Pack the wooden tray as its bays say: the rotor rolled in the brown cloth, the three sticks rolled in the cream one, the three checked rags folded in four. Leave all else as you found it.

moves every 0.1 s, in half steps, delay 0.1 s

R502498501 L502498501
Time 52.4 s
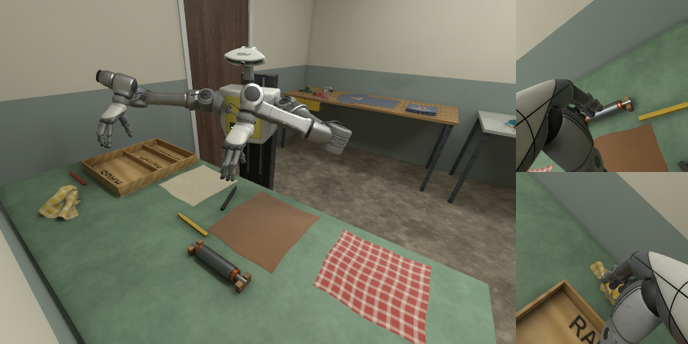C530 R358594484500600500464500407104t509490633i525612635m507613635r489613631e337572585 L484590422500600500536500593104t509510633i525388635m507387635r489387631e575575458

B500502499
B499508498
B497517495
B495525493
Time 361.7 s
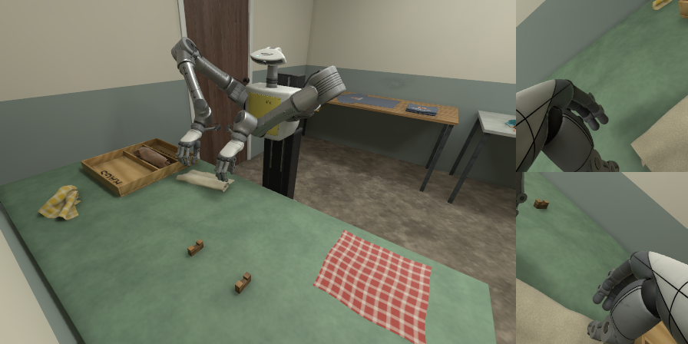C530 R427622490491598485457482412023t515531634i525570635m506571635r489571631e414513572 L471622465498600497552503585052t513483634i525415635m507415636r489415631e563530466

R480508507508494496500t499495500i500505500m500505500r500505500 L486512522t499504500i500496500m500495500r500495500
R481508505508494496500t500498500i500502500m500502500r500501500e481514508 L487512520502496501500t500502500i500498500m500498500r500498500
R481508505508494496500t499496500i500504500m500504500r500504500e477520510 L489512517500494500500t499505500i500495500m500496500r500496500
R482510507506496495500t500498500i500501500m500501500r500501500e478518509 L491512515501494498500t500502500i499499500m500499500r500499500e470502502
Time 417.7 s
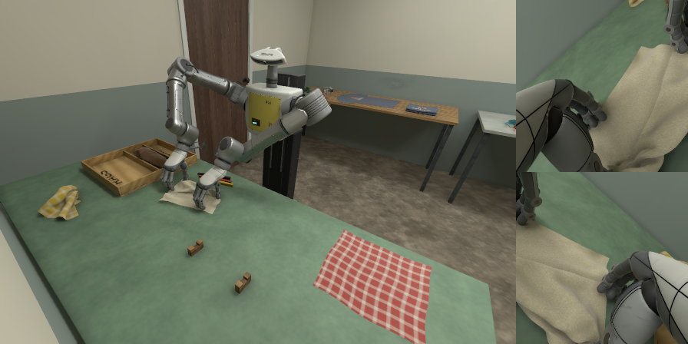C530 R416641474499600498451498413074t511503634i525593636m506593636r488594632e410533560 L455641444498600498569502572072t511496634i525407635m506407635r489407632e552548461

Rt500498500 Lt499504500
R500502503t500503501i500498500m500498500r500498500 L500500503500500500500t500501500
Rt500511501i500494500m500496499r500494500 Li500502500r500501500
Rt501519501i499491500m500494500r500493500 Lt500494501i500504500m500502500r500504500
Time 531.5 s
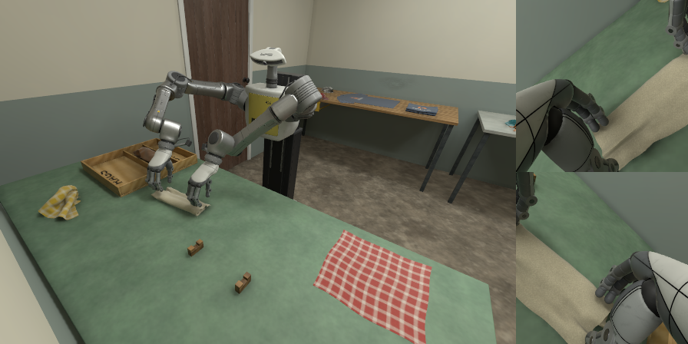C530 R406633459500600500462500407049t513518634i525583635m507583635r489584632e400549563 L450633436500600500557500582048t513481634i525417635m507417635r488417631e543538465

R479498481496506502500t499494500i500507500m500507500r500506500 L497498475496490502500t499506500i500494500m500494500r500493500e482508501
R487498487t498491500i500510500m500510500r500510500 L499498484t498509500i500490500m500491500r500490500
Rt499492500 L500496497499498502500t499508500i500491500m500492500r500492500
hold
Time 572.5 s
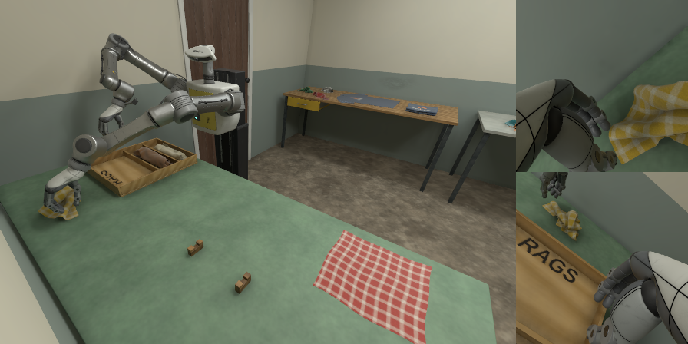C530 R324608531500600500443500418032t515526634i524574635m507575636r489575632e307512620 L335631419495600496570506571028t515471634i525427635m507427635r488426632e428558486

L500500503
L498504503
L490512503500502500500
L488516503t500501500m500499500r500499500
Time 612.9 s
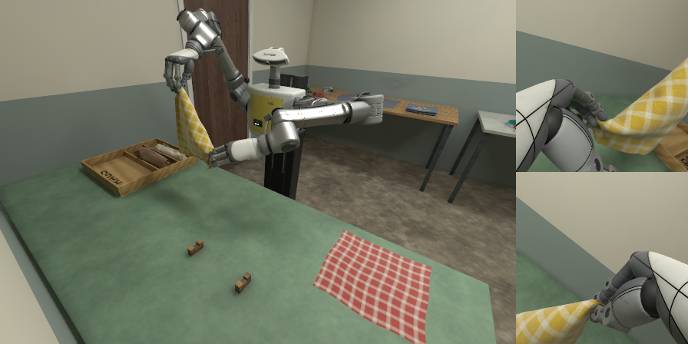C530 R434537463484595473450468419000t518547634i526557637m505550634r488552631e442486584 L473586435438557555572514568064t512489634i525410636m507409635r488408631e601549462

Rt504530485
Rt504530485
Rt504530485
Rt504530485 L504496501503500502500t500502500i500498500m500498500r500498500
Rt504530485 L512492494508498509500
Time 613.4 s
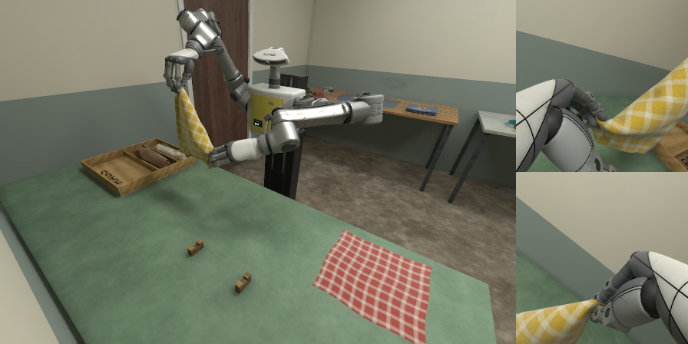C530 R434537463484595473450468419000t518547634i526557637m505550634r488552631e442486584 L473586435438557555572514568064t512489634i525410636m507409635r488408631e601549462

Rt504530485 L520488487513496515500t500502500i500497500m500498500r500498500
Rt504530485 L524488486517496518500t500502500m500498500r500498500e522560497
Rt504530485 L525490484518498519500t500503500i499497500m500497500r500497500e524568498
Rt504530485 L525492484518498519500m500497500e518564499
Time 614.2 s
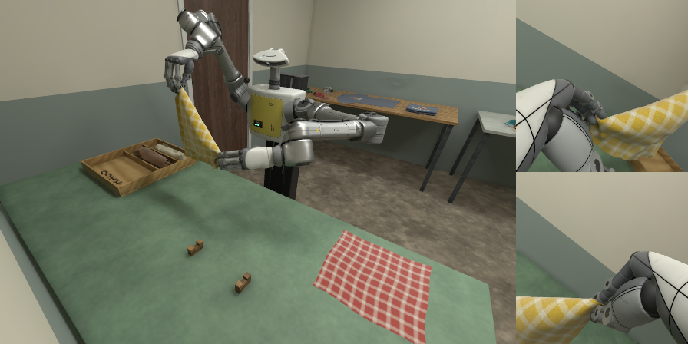C530 R434537463484595473450469419000t518547634i526557637m505550634r488552631e441487584 L482582429427531561567514573074t511494634i525404636m507404635r488403631e610568463

Rt504530485 L524498486507502508500e504550501
Rt504530485 L525496484507502508500e502548501
Rt504530485 L525496484507502508500e503544502
Rt504530485 L524498486507502508500e499548502
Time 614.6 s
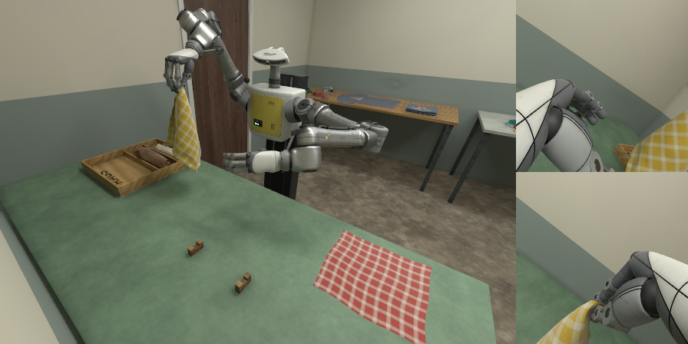C530 R434537463484595473450468419000t518547634i526557637m505550634r488552631e442485584 L487581425426523563567514573074t511494634i525404636m507404635r488403631e612576464

Rt504530485 L520498487505502506500e494544501
Rt504530485 L510498493504500505500e497524500
Rt504530485 Le494512498
Rt504530485
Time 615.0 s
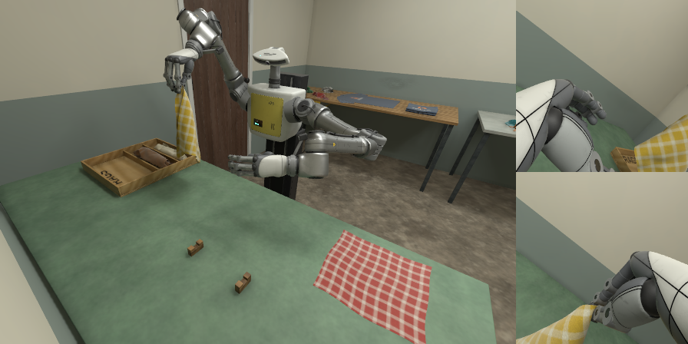C530 R434537463484595473450468419000t518547634i526557637m505550634r488552631e442486584 L491581422425517564566514573074t511494634i525404636m507404635r488403631e612583464

Rt504530485 L499496504
Rt504530485
Rt504530485
Rt504530485
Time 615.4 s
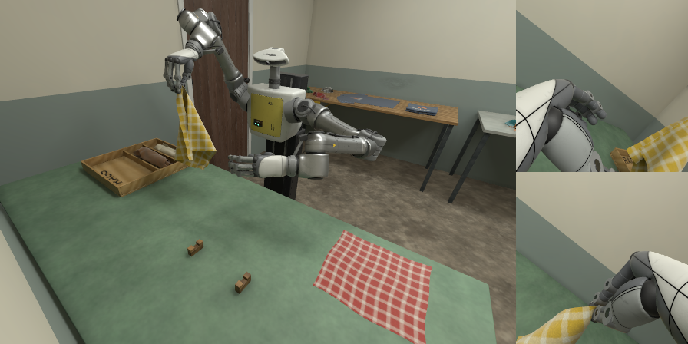C530 R434537463484595473450468419000t518547634i526557637m505550634r488552631e442486584 L491581422425517564566514574074t511494634i525404636m507404635r488403631e612584464

Rt504530485
Rt504530485
Rt504530485
Rt504530485
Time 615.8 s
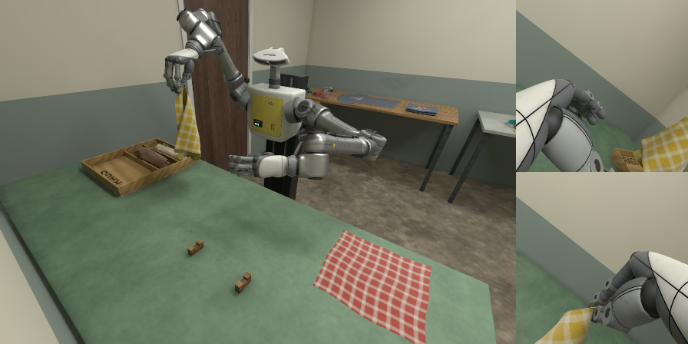C530 R434537463484595473450468419000t518547634i526557637m505550634r488552631e442486584 L491581422425517564566514574074t511494634i525404636m507404635r488403631e612584464

Rt504530485
Rt504530485
Rt504530485
Rt504530485
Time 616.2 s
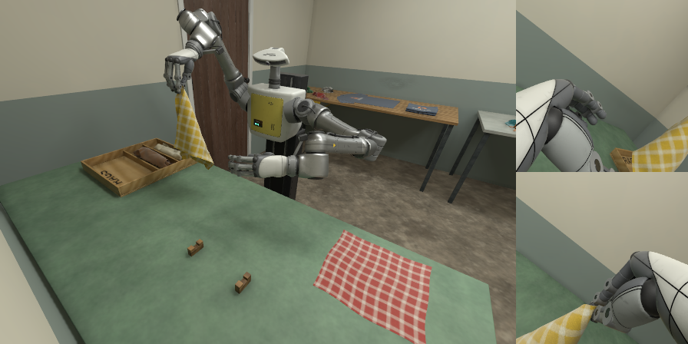C530 R434537463484595473450468419000t518547634i526557637m505550634r488552631e442486584 L491581422425517564566514574074t511494634i525404636m507404635r488403631e612584464

Rt504530485
Rt504530485
Rt504530485
Rt504530485
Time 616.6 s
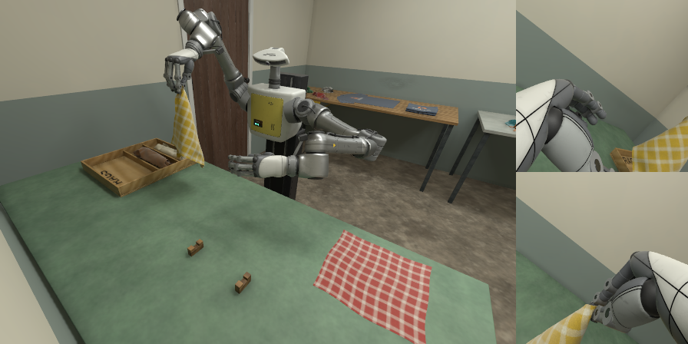C530 R434537463484595473450468419000t518547634i526557637m505550634r488552631e442486584 L491581422425517564566514574074t511494634i525404636m507404635r488403631e612584464

Rt504530485
Rt504530485
Rt504530485
Rt504530485
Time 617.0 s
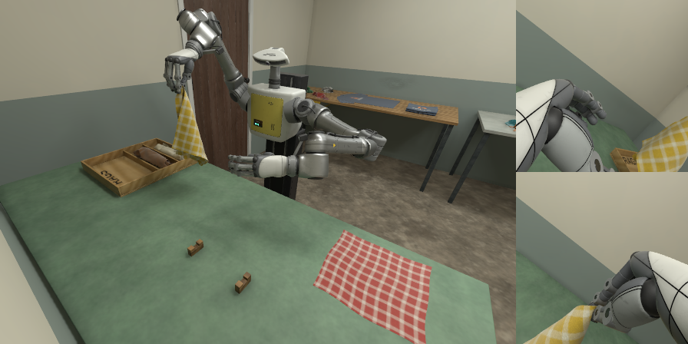C530 R434537463484595473450468419000t518547634i526557637m505550634r488552631e442486584 L491581422425517564566514574074t511494634i525404636m507404635r488403631e612584464

Rt504530485
Rt504530485
Rt504530485
Rt504530485
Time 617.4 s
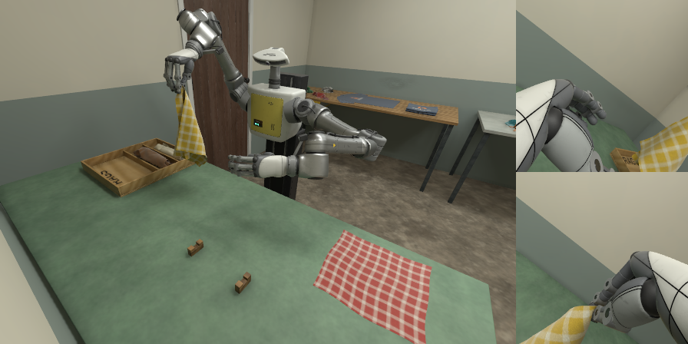C530 R434537463484595473450468419000t518547634i526557637m505550634r488552631e442486584 L491581422425517564566514574074t511494634i525404636m507404635r488403631e612584464

Rt504530485
Rt504530485
Rt504530485
Rt504530485
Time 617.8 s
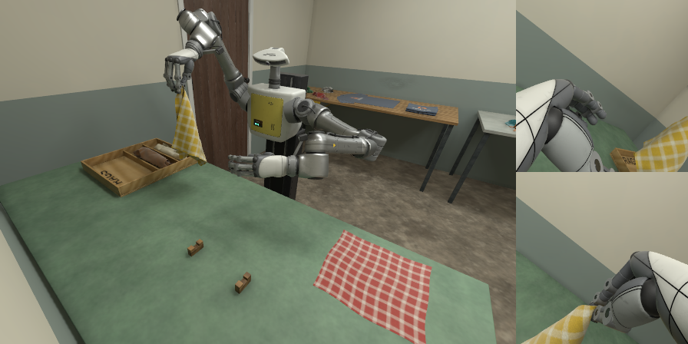C530 R434537463484595473450468419000t518547634i526557637m505550634r488552631e442486584 L491581422425517564566514574074t511494634i525404636m507404635r488403631e612584464

Rt504530485
Rt504530485
Rt504530485
Rt504530485
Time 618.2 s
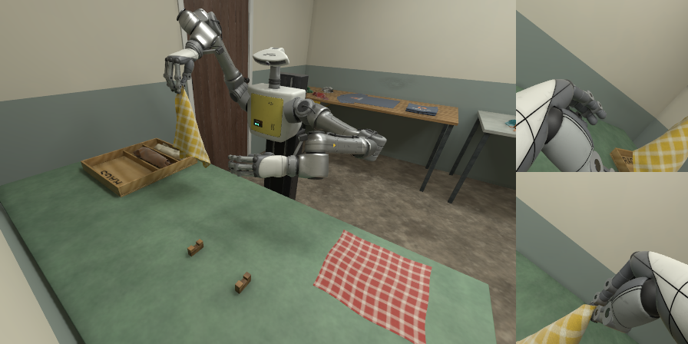C530 R434537463484595473450468419000t518547634i526557637m505550634r488552631e442486584 L491581422425517564566514574074t511494634i525404636m507404635r488403631e612584464

Rt504530485
Rt504530485
Rt504530485
Rt504530485
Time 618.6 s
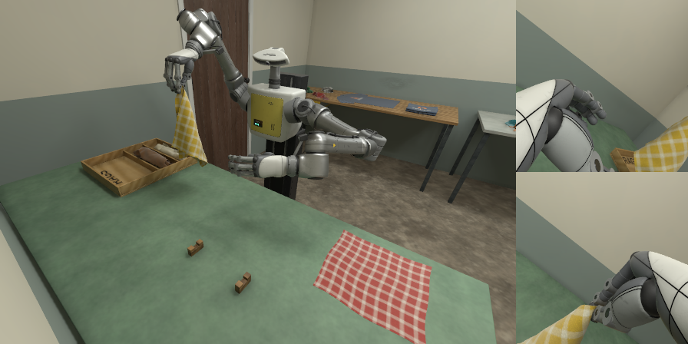C530 R434537463484595473450468419000t518547634i526557637m505550634r488552631e442486584 L491581422425517564566514574074t511494634i525404636m507404635r488403631e612584464

Rt504530485
Rt504530485
Rt504530485
Rt504530485
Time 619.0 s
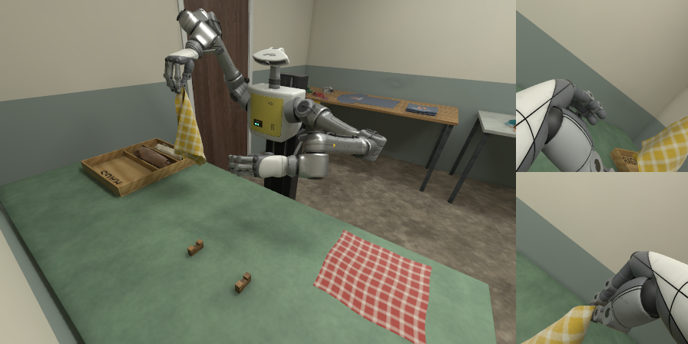C530 R434537463484595473450468419000t518547634i526557637m505550634r488552631e442486584 L491581422425517564566514574074t511494634i525404636m507404635r488403631e612584464

Rt504530485
Rt504530485
Rt504530485
Rt504530485
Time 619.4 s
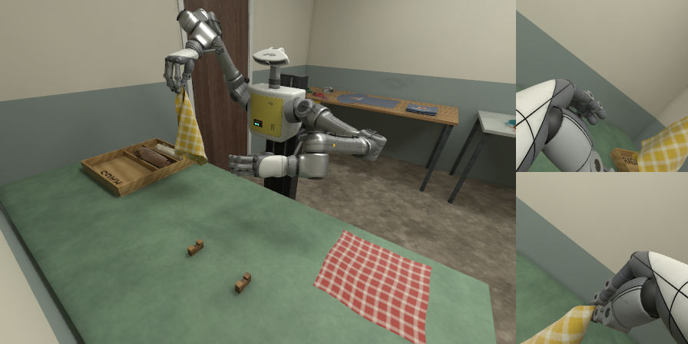C530 R434537463484595473450468419000t518547634i526557637m505550634r488552631e442486584 L491581422425517564566514574074t511494634i525404636m507404635r488403631e612584464

Rt504530485
Rt504530485
Rt504530485
Rt504530485
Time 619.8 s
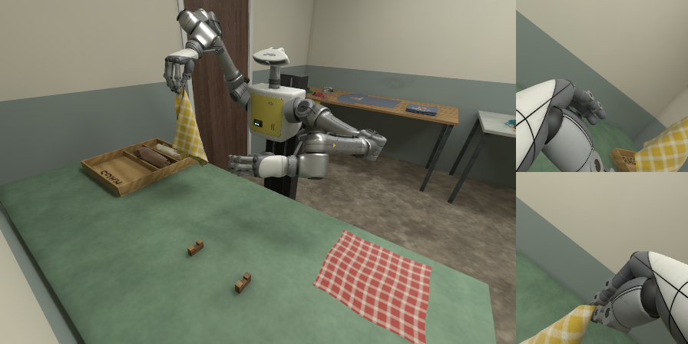C530 R434537463484595473450468419000t518547634i526557637m505550634r488552631e442486584 L491581422425517564566514574074t511494634i525404636m507404635r488403631e612584464

Rt504530485
Rt504530485
Rt504530485
Rt504530485
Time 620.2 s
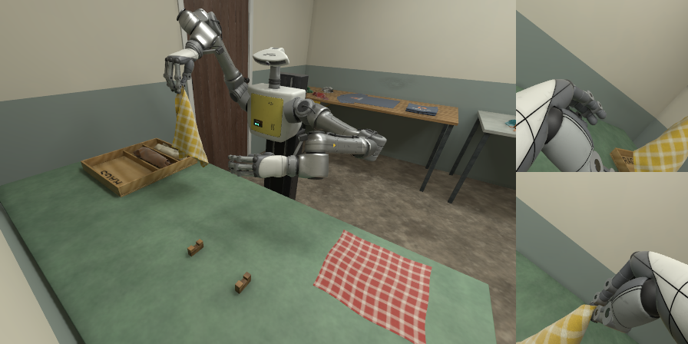C530 R434537463484595473450468419000t518547634i526557637m505550634r488552631e442486584 L491581422425517564566514574074t511494634i525404636m507404635r488403631e612584464

Rt504530485
Rt504530485
Rt504530485
Rt504530485
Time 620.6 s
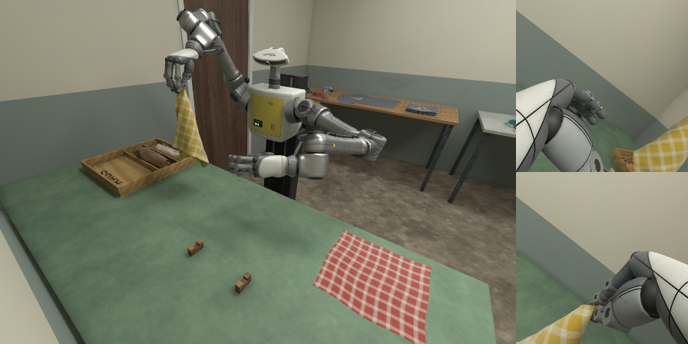C530 R434537463484595473450468419000t518547634i526557637m505550634r488552631e442486584 L491581422425517564566514574074t511494634i525404636m507404635r488403631e612584464

Rt504530485
Rt504530485
Rt504530485
Rt504530485
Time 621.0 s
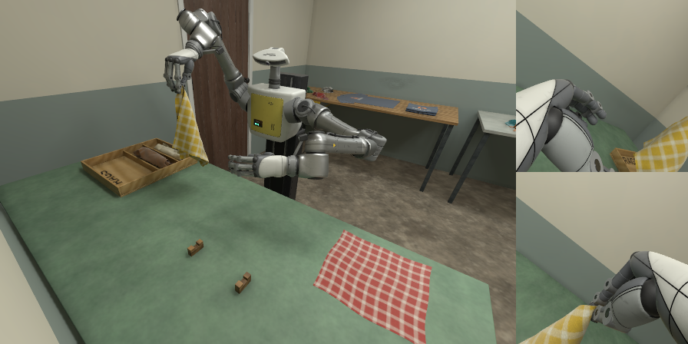C530 R434537463484595473450468419000t518547634i526557637m505550634r488552631e442486584 L491581422425517564566514574074t511494634i525404636m507404635r488403631e612584464

Rt504530485
Rt504530485
Rt504530485
Rt504530485
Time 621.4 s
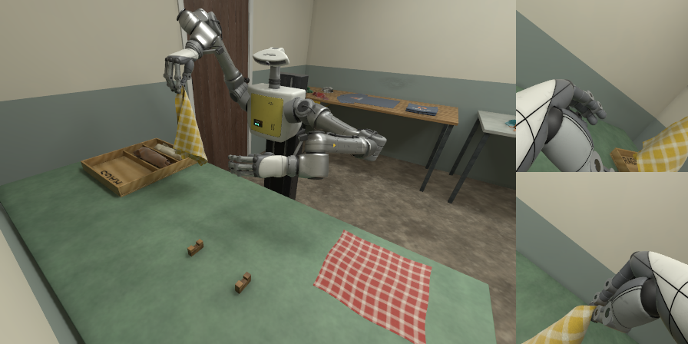C530 R434537463484595473450468419000t518547634i526557637m505550634r488552631e442486584 L491581422425517564566514574074t511494634i525404636m507404635r488403631e612584464

Rt504530485
Rt504530485
Rt504530485
Rt504530485
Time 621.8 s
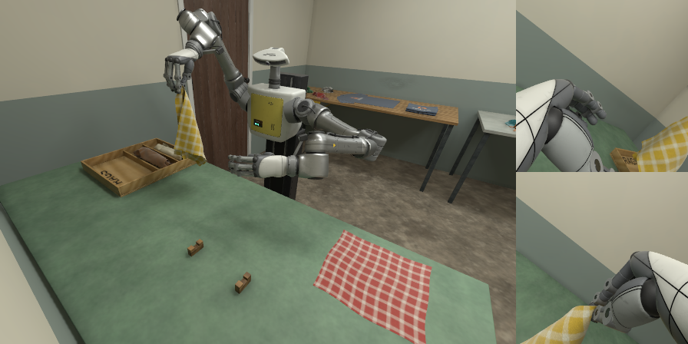C530 R434537463484595473450468419000t518547634i526557637m505550634r488552631e442486584 L491581422425517564566514574074t511494634i525404636m507404635r488403631e612584464

Rt504530485
Rt504530485
Rt504530485
Rt504530485
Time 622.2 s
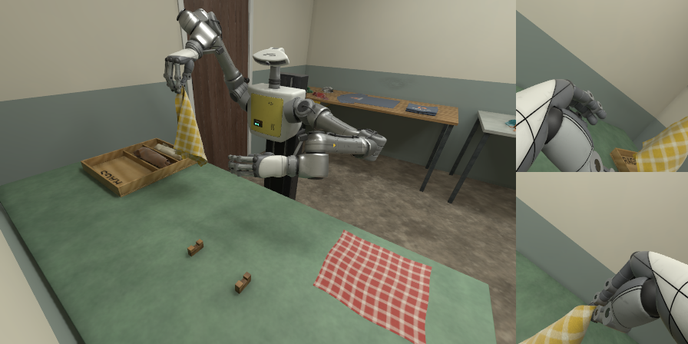C530 R434537463484595473450468419000t518547634i526557637m505550634r488552631e442486584 L491581422425517564566514574074t511494634i525404636m507404635r488403631e612584464

Rt504530485
Rt504530485
Rt504530485
Rt504530485
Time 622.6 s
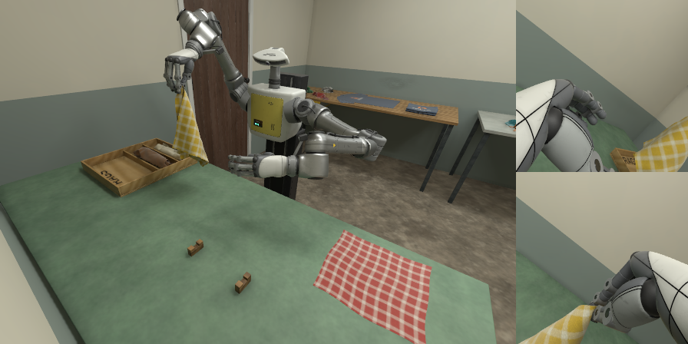C530 R434537463484595473450468419000t518547634i526557637m505550634r488552631e442486584 L491581422425517564566514574074t511494634i525404636m507404635r488403631e612584464

Rt504530485
Rt504530485
Rt504530485
Rt504530485
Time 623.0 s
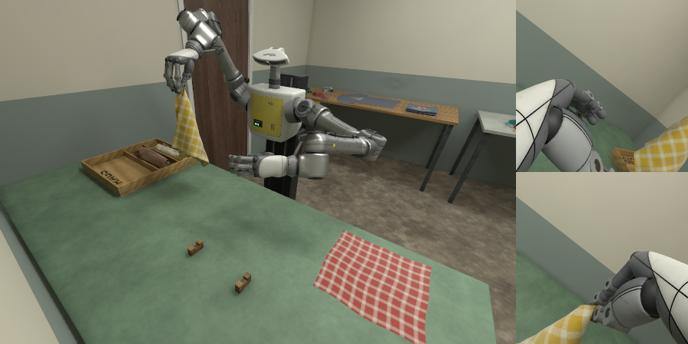C530 R434537463484595473450468419000t518547634i526557637m505550634r488552631e442486584 L491581422425517564566514574074t511494634i525404636m507404635r488403631e612584464

Rt504530485
Rt504530485
Rt504530485
Rt504530485
Rt504530485
Rt504530485
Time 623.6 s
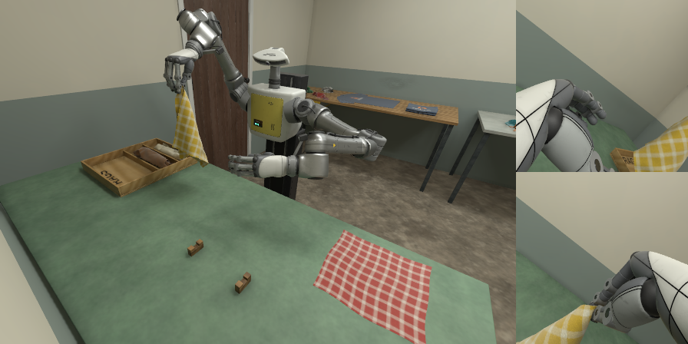C530 R434537463484595473450468419000t518547634i526557637m505550634r488552631e442486584 L491581422425517564566514574074t511494634i525404636m507404635r488403631e612584464

Rt504530485
Rt504530485
Rt504530485
Rt504530485
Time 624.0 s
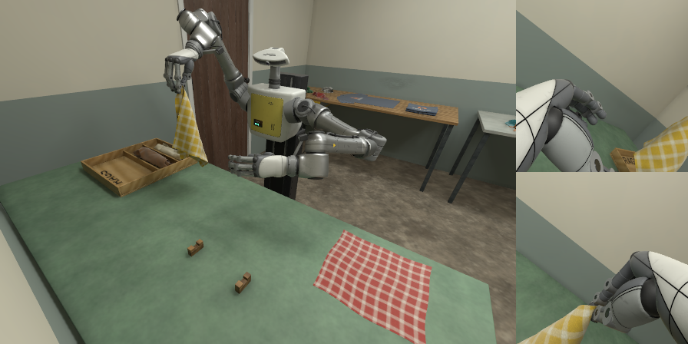C530 R434537463484595473450468419000t518547634i526557637m505550634r488552631e442486584 L491581422425517564566514574074t511494634i525404636m507404635r488403631e612584464

Rt504530485
Rt504530485
Rt504530485
Rt504530485
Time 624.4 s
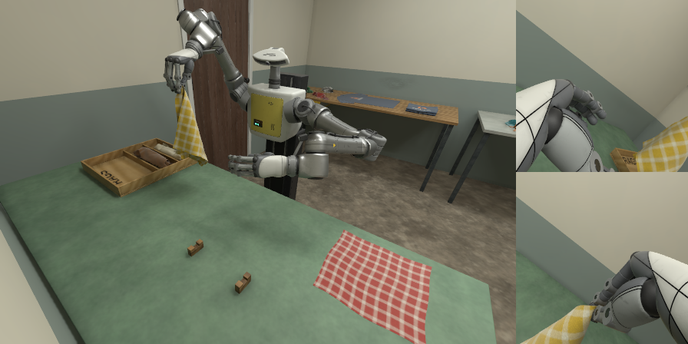C530 R434537463484595473450468419000t518547634i526557637m505550634r488552631e442486584 L491581422425517564566514574074t511494634i525404636m507404635r488403631e612584464

Rt504530485
Rt504530485
Rt504530485
Rt504530485
Rt504530485
Rt504530485
Rt504530485
Rt504530485
Rt504530485
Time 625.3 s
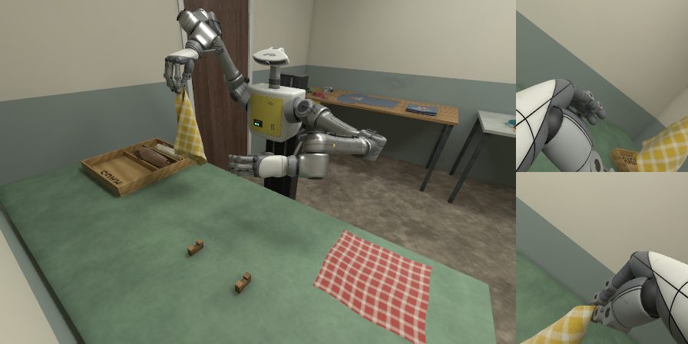C530 R434537463484595473450468419000t518547634i526557637m505550634r488552631e442486584 L491581422425517564566514574074t511494634i525404636m507404635r488403631e612584464

Rt504530485
Rt504530485
Rt504530485
Rt504530485
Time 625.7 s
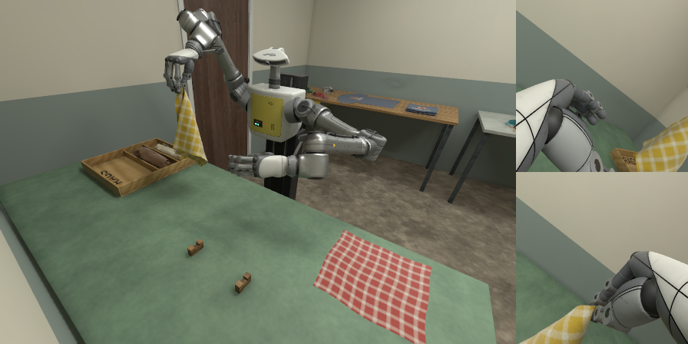C530 R434537463484595473450468419000t518547634i526557637m505550634r488552631e442486584 L491581422425517564566514574074t511494634i525404636m507404635r488403631e612584464

Rt504530485
Rt504530485
Rt504530485
Rt504530485
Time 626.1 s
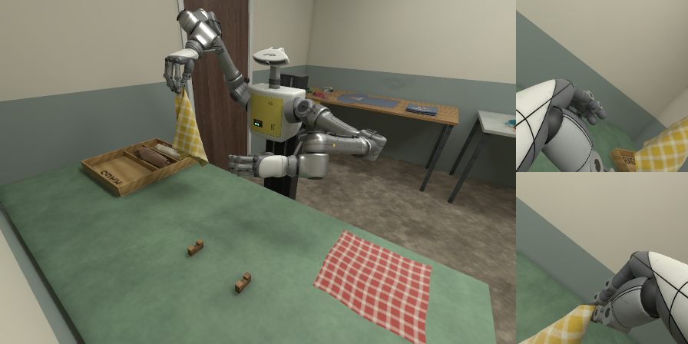C530 R434537463484595473450468419000t518547634i526557637m505550634r488552631e442486584 L491581422425517564566514574074t511494634i525404636m507404635r488403631e612584464

Rt504530485
Rt504530485
Rt504530485
Rt504530485
Rt504530485
Rt504530485
Rt504530485
Rt504530485
Rt504530485
Rt504530485
Rt504530485
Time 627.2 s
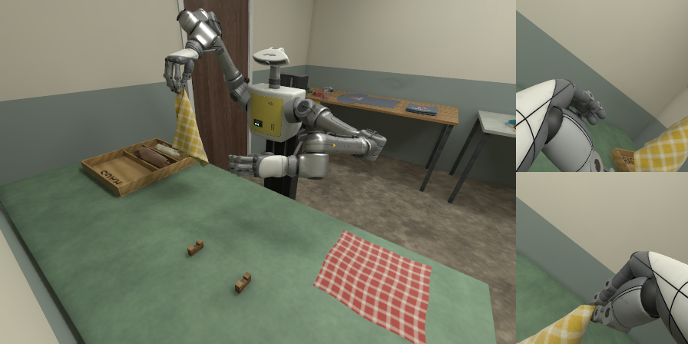C530 R434537463484595473450468419000t518547634i526557637m505550634r488552631e442486584 L491581422425517564566514574074t511494634i525404636m507404635r488403631e612584464

Rt504530485
Rt504530485
Rt504530485
Rt504530485
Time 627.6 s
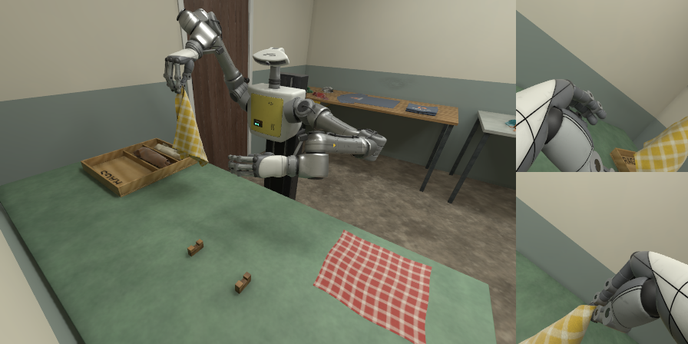C530 R434537463484595473450468419000t518547634i526557637m505550634r488552631e442486584 L491581422425517564566514574074t511494634i525404636m507404635r488403631e612584464

Rt504530485
Rt504530485
Rt504530485
Rt504530485
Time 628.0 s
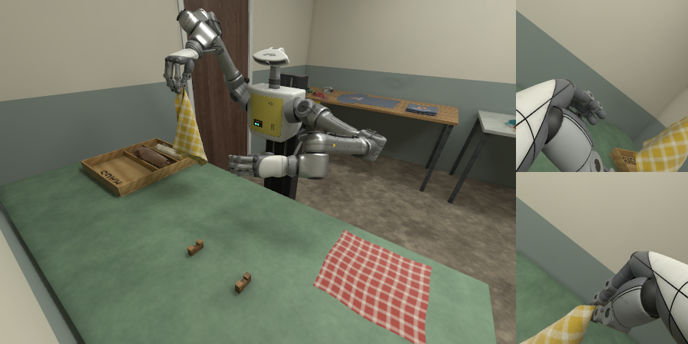C530 R434537463484595473450468419000t518547634i526557637m505550634r488552631e442486584 L491581422425517564566514574074t511494634i525404636m507404635r488403631e612584464

Rt504530485
Rt504530485
Rt504530485 L498498503i500501500m500501500r500501500
Rt504530485 L479514504504504501500r500502500e476528492
Rt504530485 L455532506508508503500t500493500i500504500m500502500r500504500e447566484
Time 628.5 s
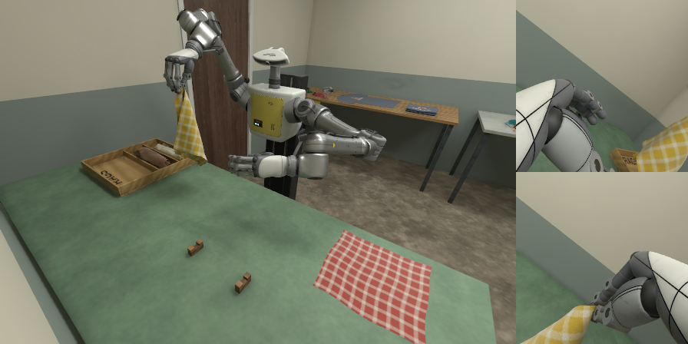C530 R434537463484595473450468419000t518547634i526557637m505550634r488552631e442486584 L491581422425517564566514573074t511494634i525404636m507404635r488404631e612584464

Rt504530485 L438542508512510504500t500499500i500502500m500502500r500502500e431584485
Rt504530485 L437540510514510505500t500497500i500503500m500504500r500503500e429576488
Rt504530485 L436534514512508507500m500501500r500503500
Rt504530485 L437530517511508506500t500490499i499506500m500502500r500505500
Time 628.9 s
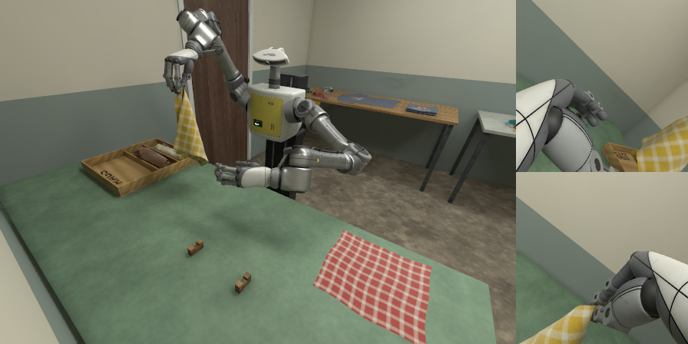C530 R434537463484595473450469419000t518547634i526557637m505550634r488552631e442486584 L478590423430508571572510569067t512491634i525408636m507408635r488407631e600598461

Rt504530485 L438526518512510504500t500500499i500502500m500502500r500502500
Rt504530485 L437522520512510504500t500499500i500503500m500505500r500503500
Rt504530485 L436520521512508504500t500499500i500502500m500505500
Rt504530485 L434516523512508501500t501492500i500504500m500501500r500504500
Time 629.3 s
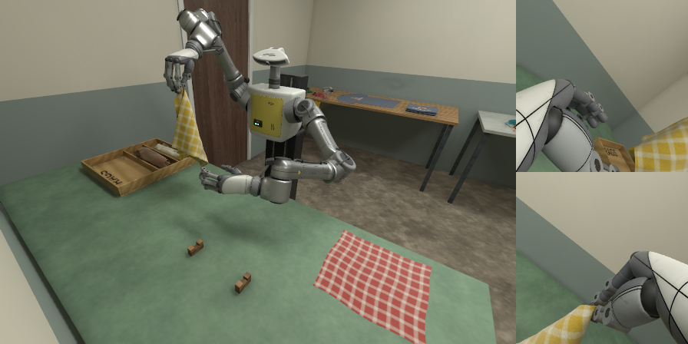C530 R434537463484595473450468419000t518547634i526557637m505550634r488552631e442486584 L465595427435499576576507564060t512487634i525412636m507411635r489411631e586607460

Rt504530485 L434514527512508501500t500499500i500501500m500501500r500501500
Rt504530485 L434510530513508503500t500499500i500503500m500504500r500503500e434514500
Rt504530485 L433510531513508503500t500498500m500501500r500503500e433512501
Rt504530485 L434506530510508503500t501488498i500507499m500502499e434510504
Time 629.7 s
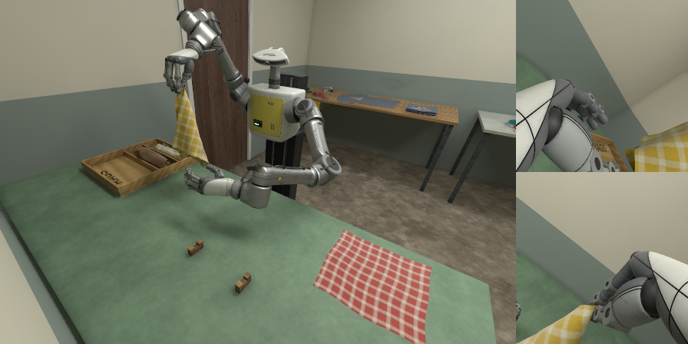C530 R434537463484595473450468419000t518547634i526557637m505550634r488552631e442486584 L451598432441490580580502560053t513484634i525415636m507415635r489415632e573611460

Rt504530485 L454504523507504500500t500499500i500501500m500502500
Rt504530485 L483498512
Rt504530485 L499496504500500500500t499505501
Rt504530485
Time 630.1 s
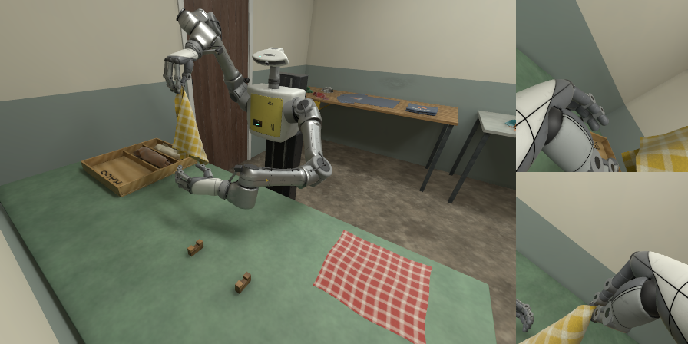C530 R434537463484595473450469419000t518547634i526557637m505550634r488552631e442486584 L443599435443486581582500557048t513481634i525417636m507416635r489416632e564612460

Rt504530485 L500498503
Rt504530485
Rt504530485
Rt504530485
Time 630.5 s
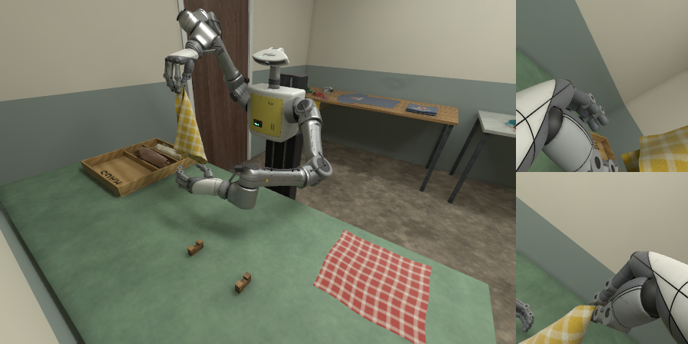C530 R434537463484595473450468419000t518547634i526557637m505550634r488552631e442486584 L443599435444486581582500557049t513482634i525417636m507417635r489416632e564612460

Rt504530485
Rt504530485
Rt504530485
Rt504530485
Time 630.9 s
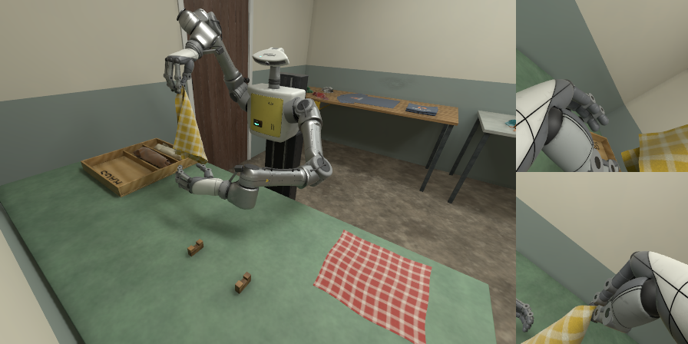C530 R434537463484595473450468419000t518547634i526557637m505550634r488552631e442486584 L443599435444486581582500557049t513482634i525417636m507417635r489416632e564612460

Rt504530485
Rt504530485
Rt504530485
Rt504530485
